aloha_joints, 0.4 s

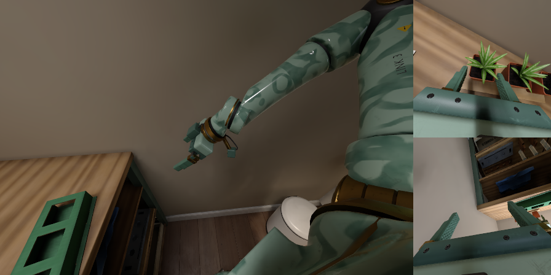R joints -29 132 26 136 52 -20 69, 464 -151 96, 46 52 -72, -76 65 -1, 110. L joints 117 70 -119 97 86 -109 -34, 517 577 72, 13 69 -71, 98 -18 1, 64. Torso joints 249. Base. Camera 174 -46 430, 62 -41 -67, -56 -83 0
[2.050, 1.216, -2.073, 1.688, 1.496, -1.901, -0.596, 0.59, -0.505, 2.311, 0.458, 2.382, 0.900, -0.345, 1.198, 1.00, 0.249, 0.000, 0.000, 0.000]

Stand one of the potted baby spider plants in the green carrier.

[2.071, 1.221, -2.063, 1.699, 1.521, -1.936, -0.594, 0.48, -0.504, 2.310, 0.457, 2.382, 0.899, -0.345, 1.198, 1.00, 0.249, 0.000, 0.000, 0.000]
